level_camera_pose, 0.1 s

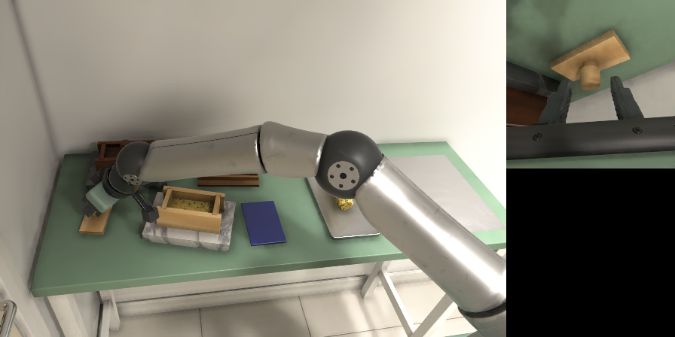R -267 653 584, -52 81 27, -47 0 -88, 46. Camera 711, 7 66 75, 99 -11 0
R433663396448581527453500412046

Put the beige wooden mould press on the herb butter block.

R431666397448581527453500412046
